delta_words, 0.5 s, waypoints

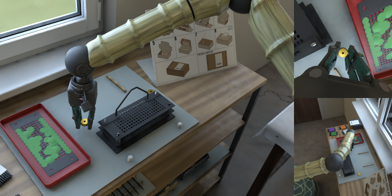R -134 740 707, 0 100 0, -100 0 0, 24. Base. Camera 798, 6 66 75, 100 -9 0

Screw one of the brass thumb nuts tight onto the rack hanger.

R right 38 up 62 near 7 ccw 29 close 23 B500500500
